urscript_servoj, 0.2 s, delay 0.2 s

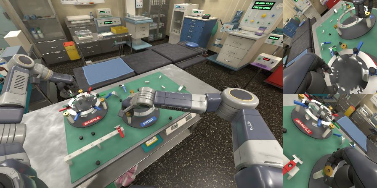R joints 12 85 -94 91 61 -56 42, 479 96 105, 0 0 -100, 70 71 0, 19, tips 14 32 124, 24 66 125, 6 66 125, -10 40 63, -21 39 57. L joints 54 76 -44 47 81 -96 -65, 563 441 179, 0 0 -100, -62 79 0, 17, tips 15 -24 124, 15 -70 126, 7 -43 75, -10 -40 66, -21 -39 60. Torso joints 589. Base. Camera 117 6 605, 73 4 -68, 6 -100 0
servoj([0.2165, 1.4829, -1.6484, 1.5877, 1.0601, -0.9753, 0.7336]) # right
rq_move(206) # right
set_thumb([0.014, 0.032, 0.124]) # right
set_index([0.024, 0.066, 0.125]) # right
set_middle([0.006, 0.066, 0.125]) # right
set_ring([-0.010, 0.040, 0.063]) # right
set_little([-0.021, 0.039, 0.057]) # right
servoj([0.9403, 1.3231, -0.7602, 0.8196, 1.4084, -1.6799, -1.1336]) # left
rq_move(209) # left
set_thumb([0.015, -0.024, 0.124]) # left
set_index([0.015, -0.070, 0.126]) # left
set_middle([0.007, -0.043, 0.075]) # left
set_ring([-0.010, -0.040, 0.066]) # left
set_little([-0.021, -0.039, 0.060]) # left
set_torso([0.589])
set_base([0.000, 0.000, 0.0000])

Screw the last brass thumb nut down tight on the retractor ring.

servoj([0.1132, 1.4717, -1.6546, 1.5978, 0.8618, -1.2187, 1.2246]) # right
rq_move(247) # right
set_thumb([0.019, 0.064, 0.109]) # right
set_index([0.022, 0.050, 0.119]) # right
set_middle([0.006, 0.050, 0.118]) # right
set_ring([-0.010, 0.040, 0.059]) # right
set_little([-0.021, 0.039, 0.054]) # right
servoj([0.9381, 1.3229, -0.7612, 0.8163, 1.4075, -1.6779, -1.1348]) # left
rq_move(211) # left
set_thumb([0.015, -0.025, 0.125]) # left
set_index([0.014, -0.069, 0.126]) # left
set_middle([0.006, -0.043, 0.075]) # left
set_ring([-0.011, -0.040, 0.066]) # left
set_base([0.000, 0.000, -0.0001])
